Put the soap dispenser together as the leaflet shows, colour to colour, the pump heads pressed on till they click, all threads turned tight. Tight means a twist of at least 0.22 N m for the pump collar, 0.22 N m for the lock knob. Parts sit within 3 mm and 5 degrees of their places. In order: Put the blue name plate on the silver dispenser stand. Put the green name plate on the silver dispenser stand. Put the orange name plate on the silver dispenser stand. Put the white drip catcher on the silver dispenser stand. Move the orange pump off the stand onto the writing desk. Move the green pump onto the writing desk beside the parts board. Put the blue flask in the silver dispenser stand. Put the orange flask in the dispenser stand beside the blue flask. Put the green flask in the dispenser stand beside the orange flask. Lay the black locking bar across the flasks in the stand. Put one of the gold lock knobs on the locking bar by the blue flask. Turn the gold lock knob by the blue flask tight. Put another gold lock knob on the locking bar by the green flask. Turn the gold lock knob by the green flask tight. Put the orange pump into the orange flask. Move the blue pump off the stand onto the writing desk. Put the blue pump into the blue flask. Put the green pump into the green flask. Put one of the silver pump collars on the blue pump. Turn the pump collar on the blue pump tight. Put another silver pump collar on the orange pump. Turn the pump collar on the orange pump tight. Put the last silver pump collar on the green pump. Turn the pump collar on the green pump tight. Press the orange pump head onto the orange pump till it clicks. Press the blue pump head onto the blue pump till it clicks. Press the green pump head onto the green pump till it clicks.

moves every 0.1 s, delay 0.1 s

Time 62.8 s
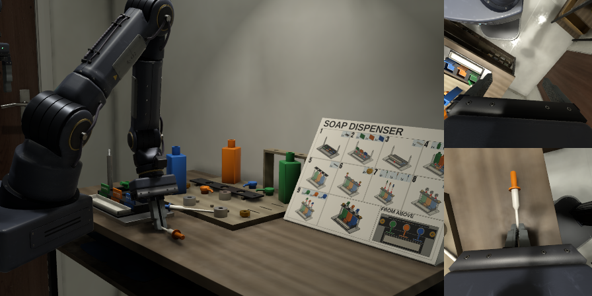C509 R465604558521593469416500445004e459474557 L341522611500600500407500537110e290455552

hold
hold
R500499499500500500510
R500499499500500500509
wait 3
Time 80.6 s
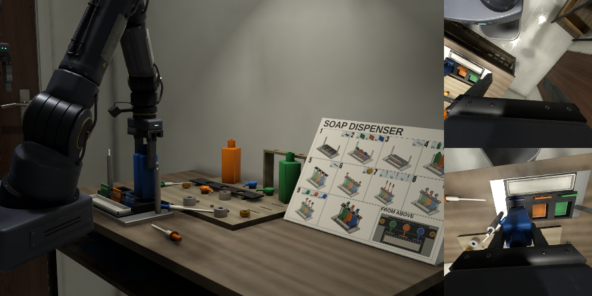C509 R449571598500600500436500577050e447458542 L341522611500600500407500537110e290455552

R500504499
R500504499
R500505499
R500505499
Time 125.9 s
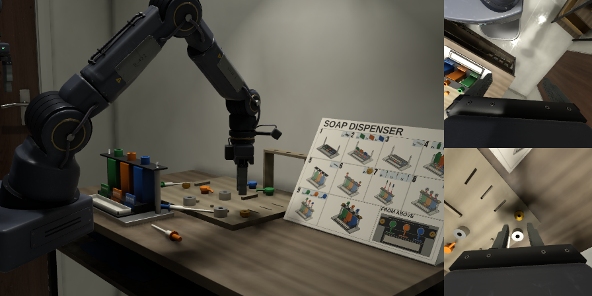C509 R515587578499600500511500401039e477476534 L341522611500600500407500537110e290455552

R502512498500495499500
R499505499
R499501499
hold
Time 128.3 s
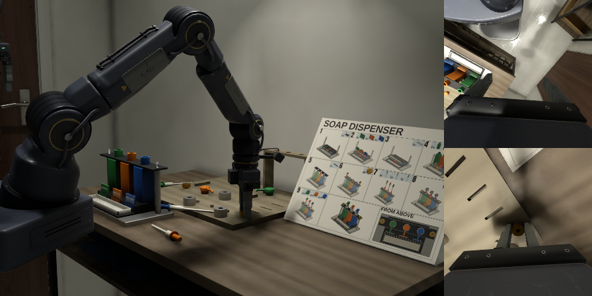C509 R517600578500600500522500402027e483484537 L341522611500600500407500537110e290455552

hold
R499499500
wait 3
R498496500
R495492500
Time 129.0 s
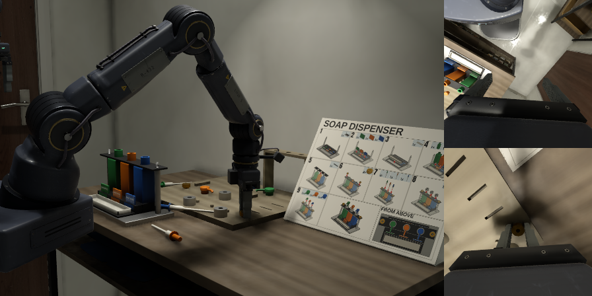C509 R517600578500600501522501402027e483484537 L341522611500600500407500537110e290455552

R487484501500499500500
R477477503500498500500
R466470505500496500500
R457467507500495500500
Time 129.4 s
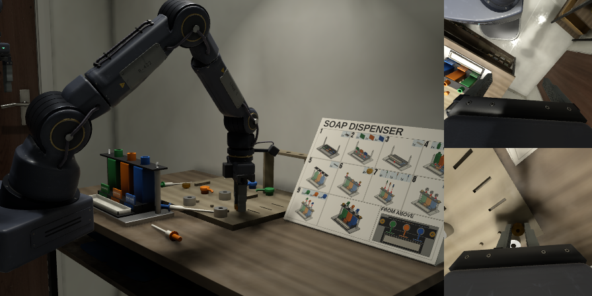C509 R512594578500600501523501403027e479479535 L341522611500600500407500537110e290455552

R451464508500495500500
R447463508500495500500
R446462508500494500500
R447463508499494501500
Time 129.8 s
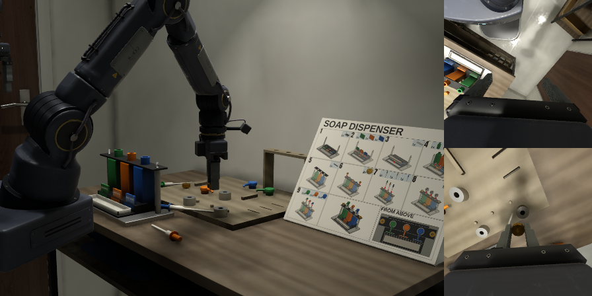C509 R493580582501600501530501404027e468467531 L341522611500600500407500537110e290455552

R447463508500494501500
R448465508500494501500
R454470507500495500500
R461477506500496500500
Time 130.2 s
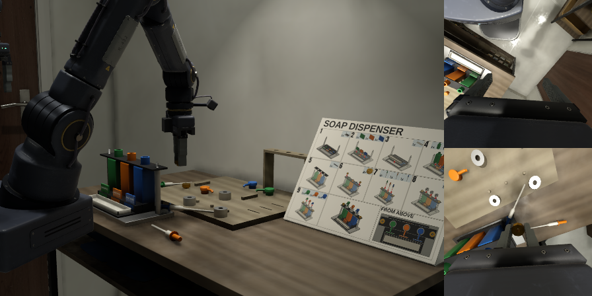C509 R472566585500600501538501407027e458459524 L341522611500600500407500537110e290455552

R473488504500497501500
R483496502
R492503500
R497507499500500500500
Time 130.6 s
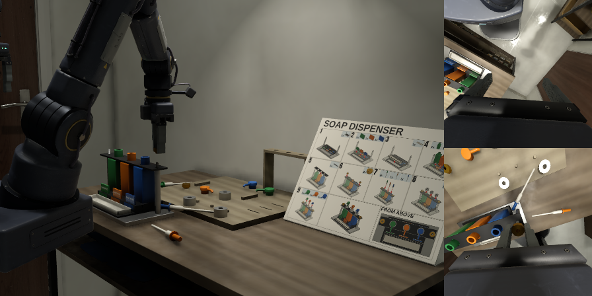C509 R460560587500600501542501409027e455457522 L341522611500600500407500537110e290455552

R499507499
R500504500
hold
R500500499
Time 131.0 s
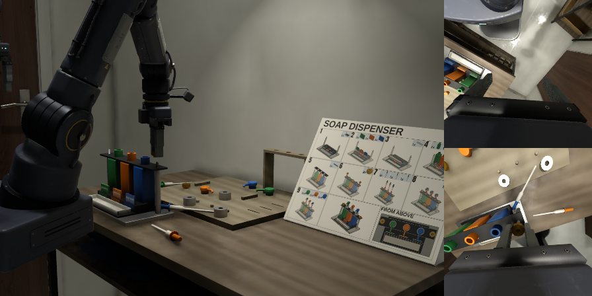C509 R459562587500600500542501409027e455457524 L341522611500600500407500537110e290455552

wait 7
R500500499
R500502499
R501504499
R500505499
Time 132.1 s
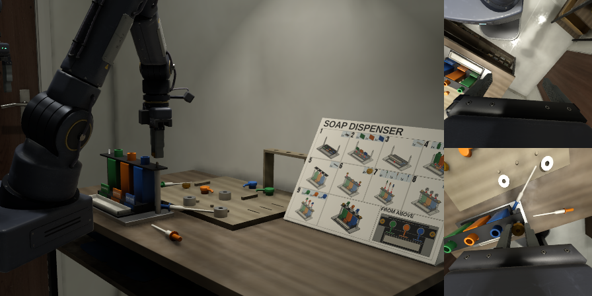C509 R459563587500600500542501409027e455457524 L341522611500600500407500537110e290455552

R500505499
R500505498
R500505498
R499505499
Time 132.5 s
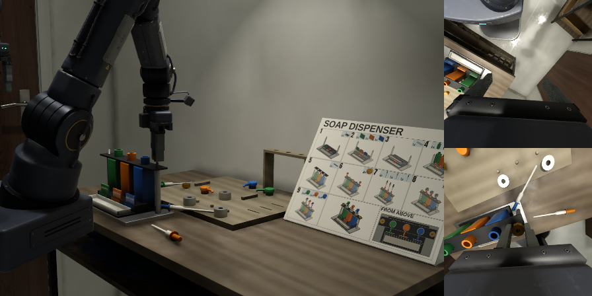C509 R459565587500600500542500409027e456458526 L341522611500600500407500537110e290455552

R499505500
R499505499
R500503499
hold
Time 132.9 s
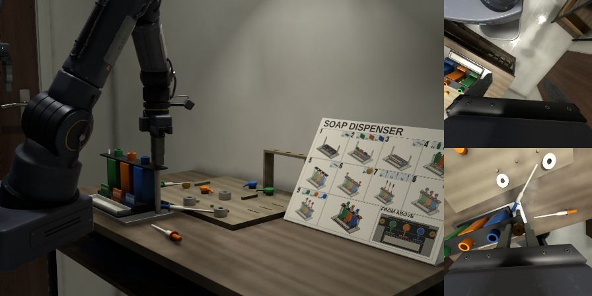C509 R459568587500600500542500409027e457458527 L341522611500600500407500537110e290455552

R500499499
hold
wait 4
R500499500500522500500
R500499500500544500500
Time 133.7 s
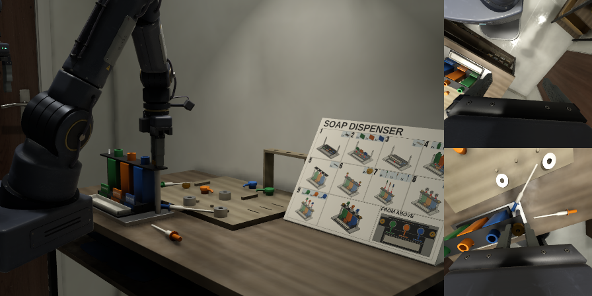C509 R459568587500600500542500409027e457458527 L341522611500600500407500537110e290455552

R500499500500556500500
R500499500500556500500
R500499500500557500500
R500499500500557500500
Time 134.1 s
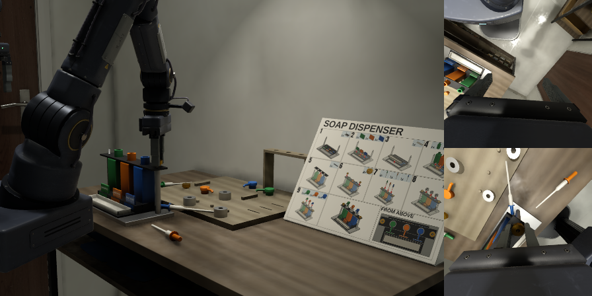C509 R459568587500600500474500403027e454458528 L341522611500600500407500537110e290455552

R500499501500558500500
R500499501500556500500
R500499501500556500500
R500499501501558500500
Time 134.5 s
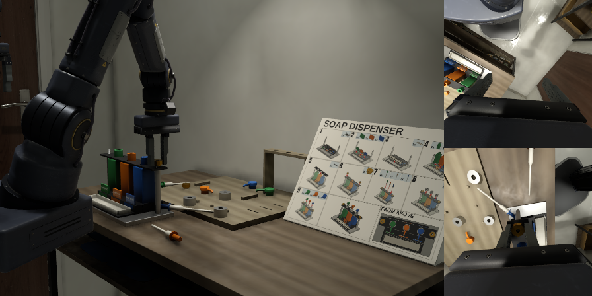C509 R459568587500600500413500451027e451456529 L341522611500600500407500537110e290455552

R500499501501557500500
R501499501500556500500
R501499501500558500500
R501499501501558500500
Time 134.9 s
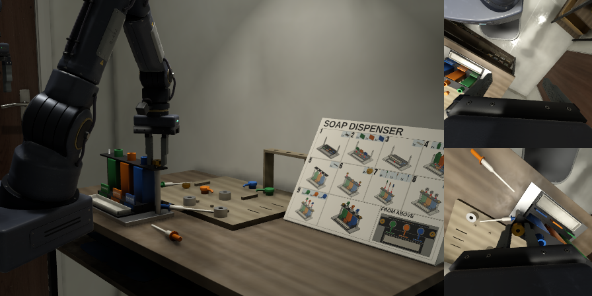C509 R459568587500600500404500529027e448455531 L341522611500600500407500537110e290455552

R501499501501556499500
R501499501500557499500
R501499501500557500500
R501499501501558500500
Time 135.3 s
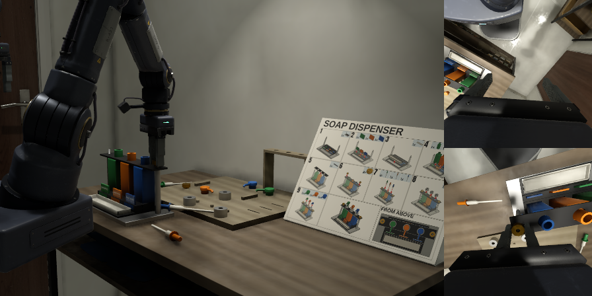C509 R459568587500600500454500589027e444455533 L341522611500600500407500537110e290455552

R501499500501557499500e485498508
R501499500500558499500
R501500500500557500500
R501500500500557500500
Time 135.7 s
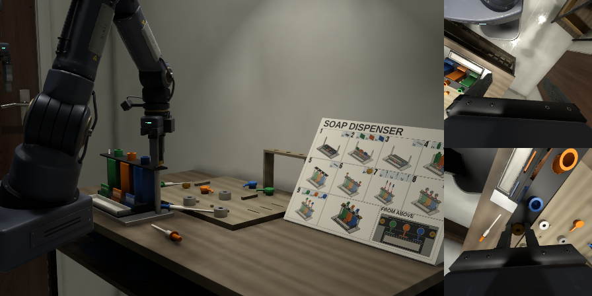C509 R459568587500600500533500594026e439454536 L341522611500600500407500537110e290455552

R501500500500557500500
R501500500500553500500
R501499500500535499500
R501499500500514499500
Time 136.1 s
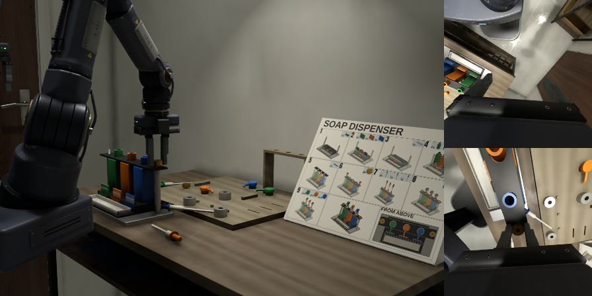C509 R459568587500600500590500544026e433453539 L341522611500600500407500537110e290455552

hold
hold
R500499499500500500500
hold
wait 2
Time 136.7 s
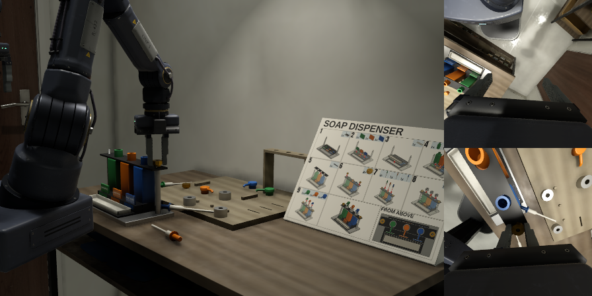C509 R459568587500600500595500532026e431453540 L341522611500600500407500537110e290455552

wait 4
R500499499500500500510
R500499499500500500508
hold
hold
hold
R500500499501487500500
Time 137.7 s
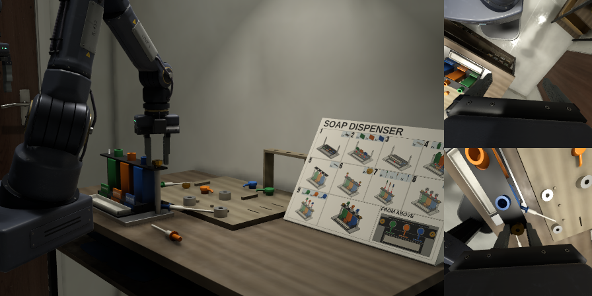C509 R459568587500600500595500532034e431453540 L341522611500600500407500537110e290455552

R500500500501466500500
R500500500500451500500
R500499499500446500500
R500499499500445500500
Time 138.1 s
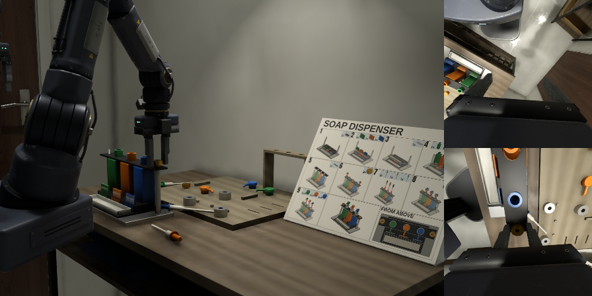C509 R459568587500600500569500573034e435453538 L341522611500600500407500537110e290455552

R500499499500445500500
R500500499500446500500
R500499499500446500500
R500499499500446500500
